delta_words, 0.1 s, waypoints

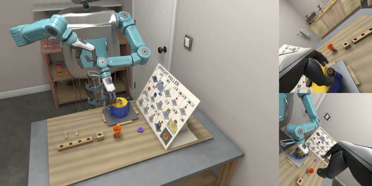R -237 431 885, 0 100 0, 92 0 38, 25, tips 15 19 124, 15 75 125, 6 43 74. L -170 727 1016, 0 100 0, -58 0 82, 47, tips 15 -14 124, 24 -76 125, 6 -77 125. Base. Camera 881, 1 55 83, 100 -1 0

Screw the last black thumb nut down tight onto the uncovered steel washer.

Rt500500500i500500500m500500499 L down 16 tipaway 0 close 10t500495500i500505500m500505500 B500500500
